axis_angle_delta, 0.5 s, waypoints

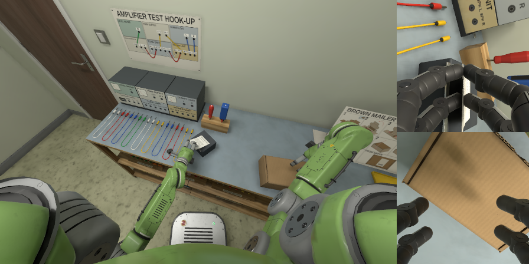R 371 -491 171, 7 -5 -100, -51 85 -8, 70, tips 18 -43 145, 18 43 145, -18 43 145, -18 -43 145. L 496 52 118, 89 -18 -41, 32 -39 87, 0, tips 18 7 146, 18 -7 145, -18 -6 146, -18 8 146. Base. Camera 104 0 783, 58 1 -81, 2 -100 0

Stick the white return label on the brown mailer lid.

right position: 0.0 0.0 0.0; gripper: 7.0; thumb: 0.0 0.0 0.0; index: 0.0 0.0 0.0; middle: 0.0 0.0 0.0; ring: 0.0 0.0 0.0
left position: -0.7 0.4 5.7; rotation: 0.03 0.08 1.00 16.4; thumb: 0.0 -0.1 0.0; index: 0.0 0.3 -0.1; middle: 0.0 0.4 -0.2; ring: 0.0 -0.5 -0.2
base: 0.0 0.0 0.0
